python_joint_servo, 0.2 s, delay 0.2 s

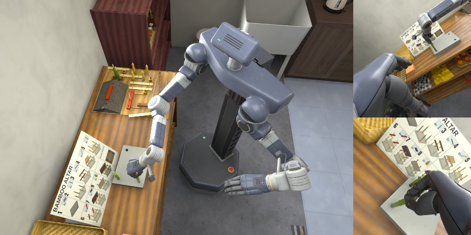R joints -12 66 -57 49 15 -88 77, 628 41 153, 0 0 -100, 90 -44 0, 0, tips 15 40 125, 24 51 126, 6 54 125, -10 40 66, -21 39 59. L joints 100 70 -38 101 113 -104 -31, 313 409 395, 19 -15 -97, -77 60 -24, 96, tips 15 12 123, 21 -106 124, 4 -106 125, -13 -107 122, -28 -104 102. Torso joints 624. Base. Camera 683 496 1374, -30 -44 -85, -83 56 0
right.servo_j([-0.216, 1.158, -0.995, 0.864, 0.253, -1.543, 1.338])
right.gripper.move(0.000)
right.move_thumb(0.015, 0.040, 0.125)
right.move_index(0.024, 0.051, 0.126)
right.move_middle(0.006, 0.054, 0.125)
right.move_ring(-0.010, 0.040, 0.066)
right.move_little(-0.021, 0.039, 0.059)
left.servo_j([1.750, 1.227, -0.660, 1.763, 1.977, -1.810, -0.544])
left.gripper.move(0.096)
left.move_thumb(0.015, 0.012, 0.123)
left.move_index(0.021, -0.106, 0.124)
left.move_middle(0.004, -0.106, 0.125)
left.move_ring(-0.013, -0.107, 0.122)
left.move_little(-0.028, -0.104, 0.102)
torso.move(0.624)
base.move(0.000, 0.000, 0.000)

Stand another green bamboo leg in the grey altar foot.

right.servo_j([-0.215, 1.152, -0.996, 0.861, 0.250, -1.536, 1.340])
right.gripper.move(0.001)
right.move_thumb(0.016, 0.045, 0.123)
right.move_index(0.023, 0.048, 0.124)
right.move_middle(0.006, 0.053, 0.124)
right.move_ring(-0.010, 0.040, 0.063)
right.move_little(-0.021, 0.039, 0.057)
